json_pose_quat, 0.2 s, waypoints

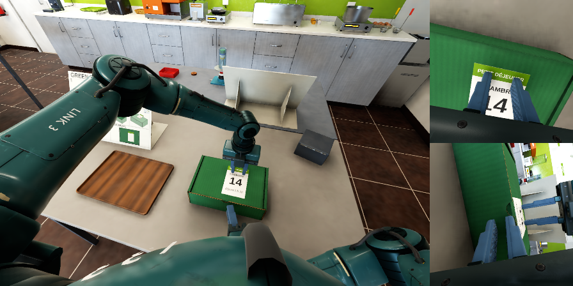R 351 20 62, 93 31 -19, 19 2 98, 14. L 492 13 91, 2 0 -100, -4 -100 0, 28. Base. Head 12 45. Camera 109 17 601, 69 15 -71, 21 -98 0
{"right": {"position": [0.351, 0.020, 0.062], "rotation": [0.362, 0.462, 0.617, 0.525], "gripper": 0.014}, "left": {"position": [0.492, 0.013, 0.091], "rotation": [0.000, 1.000, -0.021, 0.012], "gripper": 0.028}, "base": [0.000, 0.000, 0.000], "head": [0.210, 0.786]}

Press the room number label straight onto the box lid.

{"right": {"rotation": [0.360, 0.462, 0.618, 0.525]}, "left": {"position": [0.466, 0.014, 0.083], "rotation": [0.000, 1.000, -0.023, 0.002]}, "head": [0.208, 0.784]}
